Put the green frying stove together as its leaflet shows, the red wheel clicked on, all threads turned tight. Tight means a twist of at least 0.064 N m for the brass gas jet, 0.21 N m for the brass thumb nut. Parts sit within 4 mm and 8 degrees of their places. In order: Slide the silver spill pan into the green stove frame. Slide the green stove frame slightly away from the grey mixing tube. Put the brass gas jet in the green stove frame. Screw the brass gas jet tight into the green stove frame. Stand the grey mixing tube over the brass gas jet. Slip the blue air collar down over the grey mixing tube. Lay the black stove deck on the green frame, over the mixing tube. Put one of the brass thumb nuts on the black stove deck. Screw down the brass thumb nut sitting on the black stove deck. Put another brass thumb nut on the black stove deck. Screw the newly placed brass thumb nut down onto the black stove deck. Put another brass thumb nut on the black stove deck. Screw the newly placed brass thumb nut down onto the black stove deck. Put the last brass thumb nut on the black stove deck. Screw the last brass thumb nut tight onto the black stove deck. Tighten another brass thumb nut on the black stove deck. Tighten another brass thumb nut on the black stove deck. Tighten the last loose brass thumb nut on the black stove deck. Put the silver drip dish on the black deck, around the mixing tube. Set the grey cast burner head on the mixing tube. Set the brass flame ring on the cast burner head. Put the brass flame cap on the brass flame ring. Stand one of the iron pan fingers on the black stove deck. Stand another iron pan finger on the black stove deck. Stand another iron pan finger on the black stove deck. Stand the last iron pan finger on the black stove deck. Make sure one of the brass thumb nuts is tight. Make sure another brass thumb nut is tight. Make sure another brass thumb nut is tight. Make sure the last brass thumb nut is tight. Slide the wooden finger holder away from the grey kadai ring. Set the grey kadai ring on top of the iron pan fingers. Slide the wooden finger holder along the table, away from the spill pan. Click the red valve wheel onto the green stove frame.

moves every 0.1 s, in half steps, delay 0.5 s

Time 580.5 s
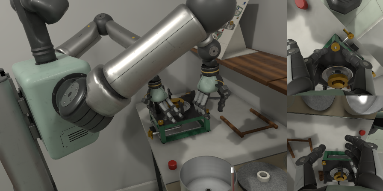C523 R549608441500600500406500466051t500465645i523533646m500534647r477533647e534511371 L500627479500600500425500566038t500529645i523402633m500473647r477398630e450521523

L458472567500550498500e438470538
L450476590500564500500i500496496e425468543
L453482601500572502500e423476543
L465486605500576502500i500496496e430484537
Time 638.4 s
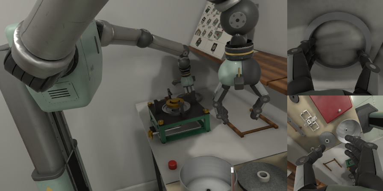C523 R551577376500600500404500527051t500465645i523533646m500534647r477533647e498481328 L550659590505600497495503600111t500567645i523443648m500439649r477444648e491549556

L496474498t500527489i500486496m500486495r500486496
L496484496
hold
Lt500516493i500494499m500493498r500495499
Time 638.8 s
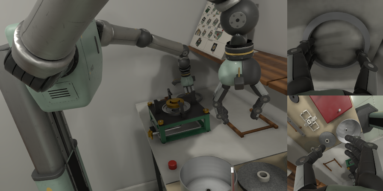C523 R551578376500600500404500527051t500465645i523533646m500534647r477533647e498481328 L549659590505600498495502600111t500564648i523439648m500435649r477440648e489548558

Lt500514494m500492498
L496492496500502498500t500510495i500492499m500490497r500493499
L493478490500510498500t500510494i500490497m500487495
L489462483502518498500t500514494i500487496m500486494r500491498
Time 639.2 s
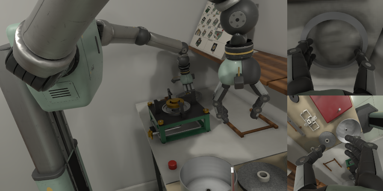C523 R551577377500600500404500527051t500465645i523533646m500534647r477533647e498481328 L549655590505600497495503600111t500562649i523437647m500433648r477439647e488546560

L486446473504528498500t500520492i500486495m500486494r500489497
L482438465502536500500
L481436461502544502500t500501501i500504501m500503501r500499500
L481432459502548504500t500494503m500506503
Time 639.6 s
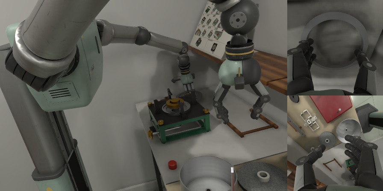C523 R551578377500600500404500527051t500465645i523533646m500534647r477533647e498481328 L549655590505600497496503600111t500561647i523437648m500433649r477438648e486545561

L486444465500540504500t500492504i500507503
L491470481500520502500r500502501
hold
hold
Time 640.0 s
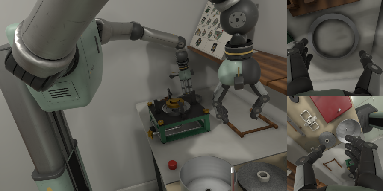C523 R551577376500600500404500527051t500465645i523533646m500534647r477533647e498481328 L547643584506600498520501598126t500577641i523424644m500419643r477428645e478536568

L498498498500500500500t500501500i500498500m500504500r500499500
Lt500506500i500495500m500501500r500496500
Lt500506499i500492498m500496498r500492498
Lt500510497i500490496m500490496r500489496
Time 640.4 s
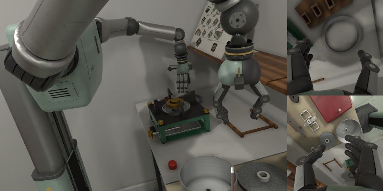C523 R551577376500600500404500527051t500465645i523533646m500534647r477533647e498481328 L544634578503600498542501591126t500570644i523431647m500425646r477430646e475533570

Lt500510495i500489494m500488494r500488494
Lt500512493i500490493m500489493r500488493
Lt500514491i500488491m500488491r500490493
Lt500515489i500487491m500488491r500488491
Lt500515488i500486491m500486491r500486491
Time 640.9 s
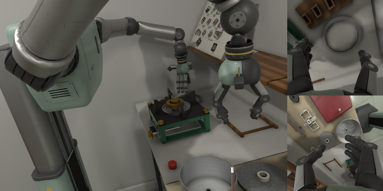C523 R551577377500600500404500527051t500465645i523533646m500534647r477533647e498481328 L544635578503600498542501591126t500575644i523426646m500427646r477427646e475533570

Lt500513489i500488492m500487492
Li500491494r500492495
L498500500500510500500t500495504i500505503m500507504r500506503
L498506502502530500500t500489509i500510506m500513508r500512507
